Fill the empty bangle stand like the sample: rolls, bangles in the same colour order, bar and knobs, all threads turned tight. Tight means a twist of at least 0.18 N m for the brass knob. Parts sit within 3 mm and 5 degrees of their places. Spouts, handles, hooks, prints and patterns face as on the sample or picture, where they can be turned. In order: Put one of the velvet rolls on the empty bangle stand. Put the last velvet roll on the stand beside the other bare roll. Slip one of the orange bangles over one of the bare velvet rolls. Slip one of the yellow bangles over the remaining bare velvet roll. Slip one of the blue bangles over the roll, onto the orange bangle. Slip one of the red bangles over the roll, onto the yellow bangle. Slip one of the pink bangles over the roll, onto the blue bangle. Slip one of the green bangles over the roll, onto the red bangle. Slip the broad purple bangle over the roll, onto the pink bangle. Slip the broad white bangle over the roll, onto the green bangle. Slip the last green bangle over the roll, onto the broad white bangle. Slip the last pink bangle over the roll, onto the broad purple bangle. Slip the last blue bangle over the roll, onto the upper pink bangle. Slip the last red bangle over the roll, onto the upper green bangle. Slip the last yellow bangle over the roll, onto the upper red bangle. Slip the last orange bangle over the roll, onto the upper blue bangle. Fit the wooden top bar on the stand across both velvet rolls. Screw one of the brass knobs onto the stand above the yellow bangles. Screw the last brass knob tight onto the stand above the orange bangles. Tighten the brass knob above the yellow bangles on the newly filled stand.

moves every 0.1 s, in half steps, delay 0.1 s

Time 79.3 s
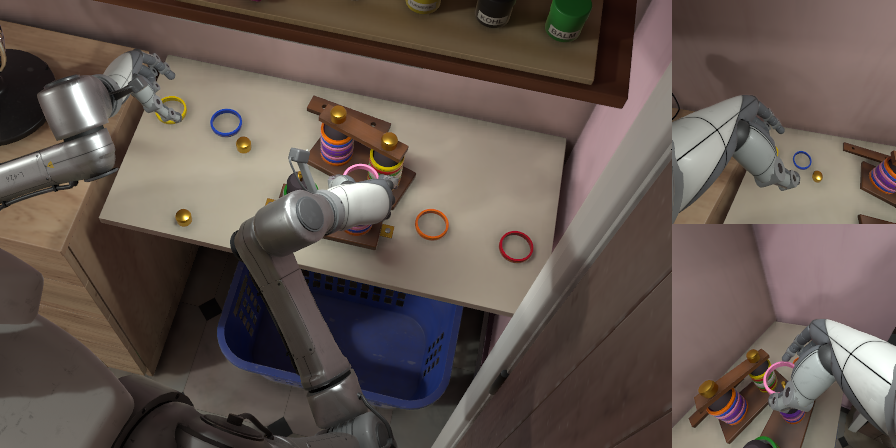C564 R524781407499572569600503498037t512511634i516582636m507547576r489544568e521785298 L446773441556582515526500403045t512491634i516407635m507453580r489457571e350774384

R501556498e498506477
R499562497e499504475
R501564498e496506478
R499560497e492508480
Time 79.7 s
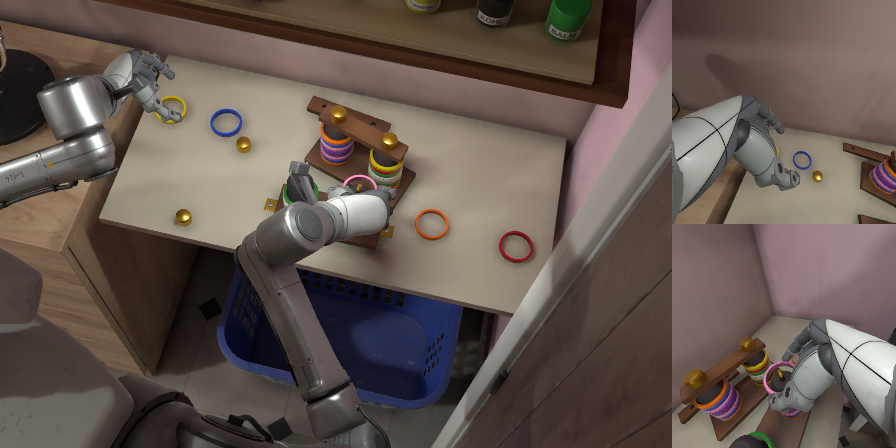C564 R524792407499572569600503498037t512511634i516582636m507547576r489544568e520787293 L446773441556582515526500403045t512491634i516407635m507453580r489457571e350774384

R500544496
R499526497
R499512497
hold
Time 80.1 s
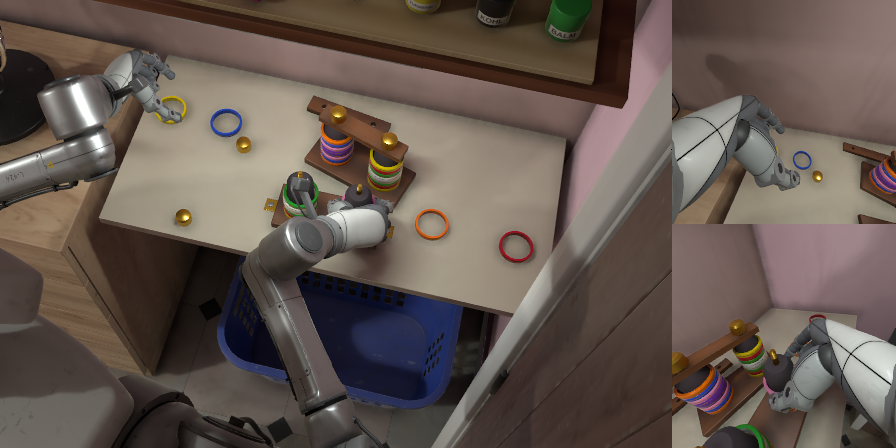C564 R524802407499572570600503498037t512511634i516582636m507547576r489544568e518788290 L446773441556582515526500403045t512491634i516407635m507453580r489457571e350774384

hold
Rt500501500i500498500 L508516506
Rt500500501i499500500 L516538517499498502500
Rt500499500i500501500 L524560528499496502500
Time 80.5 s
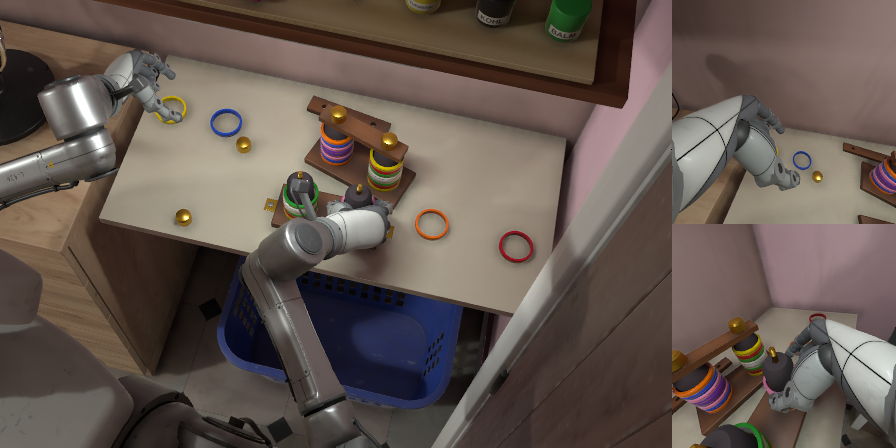C564 R524802407499572570600503498037t512511634i516582636m507547576r489544568e518788290 L446774442556582515526500403045t512491634i516407635m507453580r489457571e350774383

L531576536500496500500e526512493
R501492498t500499500i501501500 L535586541500496500500e530512495
R500484496t500498500i500502500 L535588542500494500500e537512494
R500478478t499495500i500505500 L534586540498494499500e541512494
